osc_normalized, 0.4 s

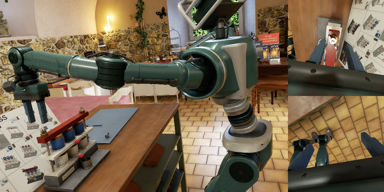R 349 -329 982, 0 0 -100, 0 -100 0, 110. L 475 577 1120, 1 0 -100, 99 17 1, 47. Base. Camera -255 984 1341, 56 -79 -25, -83 -55 -13

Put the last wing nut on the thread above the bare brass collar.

[0.000, 0.000, 0.000, 0.000, 0.000, 0.000, -1.00, 0.103, -0.443, -0.002, 0.003, 0.000, 0.043, 0.45, 0.000, 0.000, 0.000]
